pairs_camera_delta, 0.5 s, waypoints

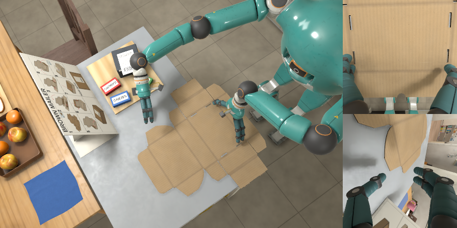R -99 13 1254, 13 95 28, 17 25 -95, 59, tips 0 -39 146, 12 37 146, -12 37 146. L 234 34 1277, -18 51 84, -49 -79 37, 126, tips 0 98 129, 12 -98 131, -12 -98 131. Base. Camera 2018, -8 -36 -93

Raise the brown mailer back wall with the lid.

R: position x=-1 y=+21 z=+22 rotation rx=+0.1 ry=+0.0 rz=+0.1 grip=+1 thumb thumb_x=+0 thumb_y=+0 thumb_z=+0 index index_x=+0 index_y=+1 index_z=+0 middle middle_x=+0 middle_y=+1 middle_z=+0 | L: position x=+12 y=+2 z=+22 rotation rx=+0.4 ry=+0.1 rz=-0.5 thumb thumb_x=+0 thumb_y=+1 thumb_z=+0 index index_x=+0 index_y=-1 index_z=+0 middle middle_x=+0 middle_y=+0 middle_z=+0 | base forward=+0 left=+0 turn_left=+0.0
